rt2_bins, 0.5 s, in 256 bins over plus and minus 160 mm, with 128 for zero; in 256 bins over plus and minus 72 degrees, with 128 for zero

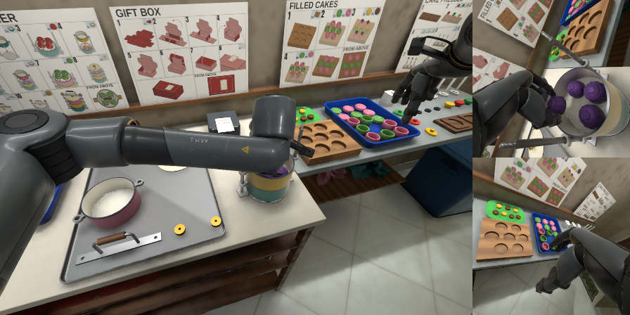R 521 -472 261, 0 0 -100, 86 -51 0, 80, tips 17 -1 124, 28 95 125, 6 95 125, -13 40 67. L 545 -121 137, 18 25 -95, -91 42 -6, 22, tips 16 -19 124, 26 -72 125, 6 -44 69, -13 -41 61. Base. Head -7 43. Camera 133 -10 511, 72 -9 -69, -12 -99 0

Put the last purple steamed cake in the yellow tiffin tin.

0 128 128 128 128 128 128 42 128 128 128 128 128 128 128 128 128 128 128 128 128 129 109 129 127 128 234 128 128 128 128 128 128 128 128 128 128 128 128 128 128 128 128 128
